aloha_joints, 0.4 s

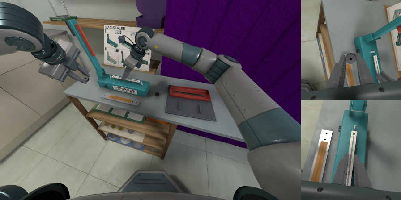R joints 88 10 -74 88 -95 73 4, 645 164 96, 15 52 -84, 96 -28 0, 15. L joints 115 62 -89 136 -97 94 -35, 528 317 169, 52 9 -85, 83 -31 47, 26. Torso joints 542. Base. Camera 135 3 447, 68 1 -74, 1 -100 0
[2.008, 1.090, -1.558, 2.370, -1.698, 1.637, -0.605, 0.20, 1.535, 0.171, -1.299, 1.531, -1.658, 1.266, 0.066, 0.11, 0.542, 0.000, 0.000, 0.000]

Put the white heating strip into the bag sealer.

[2.008, 1.091, -1.558, 2.370, -1.698, 1.637, -0.604, 0.00, 1.519, 0.174, -1.308, 1.535, -1.671, 1.253, 0.064, 0.00, 0.542, 0.000, 0.000, 0.000]
